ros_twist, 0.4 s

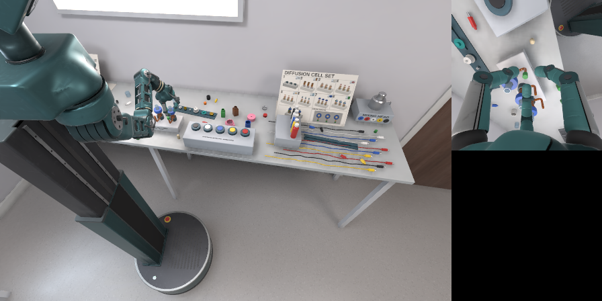R 62 510 192, 0 1 -100, -89 -46 0, 32, tips 0 -24 153, 21 12 153, -21 12 153. Base. Camera 445 -383 986, -6 62 -79, 100 5 -3

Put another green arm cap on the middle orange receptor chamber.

twist: {linear: {x: 0.156, y: -0.125, z: 0.060}, angular: {x: -0.01, y: 0.00, z: 0.08}}
gripper: {position: 0.032}
thumb: {thumb_x: 0.000, thumb_y: 0.000, thumb_z: 0.000}
index: {index_x: 0.000, index_y: 0.000, index_z: 0.000}
middle: {middle_x: 0.000, middle_y: 0.000, middle_z: 0.000}
cmd_vel: {linear: {x: 0.000, y: 0.000}, angular: {z: 0.000}}
